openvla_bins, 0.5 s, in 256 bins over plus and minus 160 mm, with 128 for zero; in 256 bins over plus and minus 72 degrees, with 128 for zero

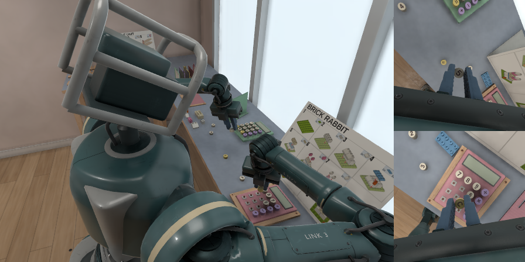R 210 178 830, 16 64 75, 91 21 -37, 18. L 141 -18 1023, 32 68 66, 84 12 -53, 18. Base. Camera 715, -3 -84 -55

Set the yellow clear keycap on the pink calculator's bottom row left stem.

96 145 163 128 100 110 30 128 128 128 128 128 128 30 128 128 128
